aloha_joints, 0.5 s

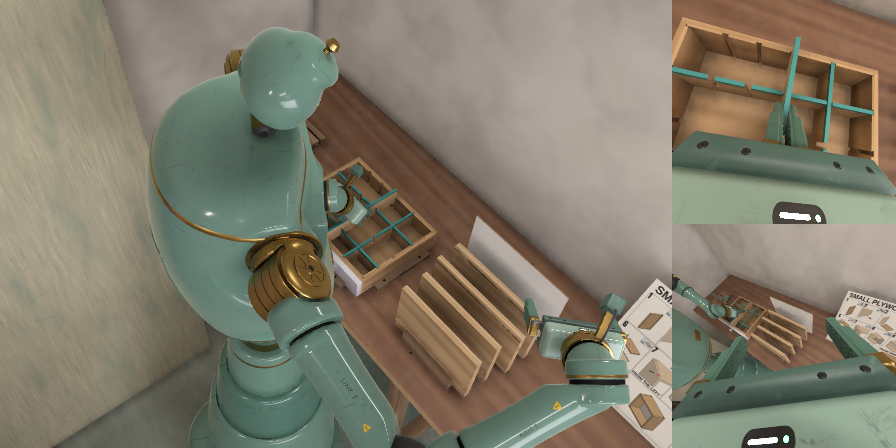R joints 54 69 -27 92 -88 99 -78, 458 -334 570, 28 79 -55, 94 -34 -1, 110. L joints 4 46 -65 106 2 -84 -48, 300 295 73, 59 30 -75, 46 -89 1, 5. Torso joints 529. Base. Camera -49 -840 1566, 14 59 -80, 98 -18 4
[0.070, 0.806, -1.142, 1.847, 0.041, -1.471, -0.843, 0.05, 0.943, 1.202, -0.464, 1.612, -1.533, 1.720, -1.369, 1.00, 0.529, 0.000, 0.000, 0.000]

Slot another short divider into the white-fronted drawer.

[0.076, 0.786, -1.155, 1.791, 0.014, -1.433, -0.837, 0.00, 0.942, 1.202, -0.464, 1.612, -1.533, 1.720, -1.369, 1.00, 0.529, 0.000, 0.000, 0.000]
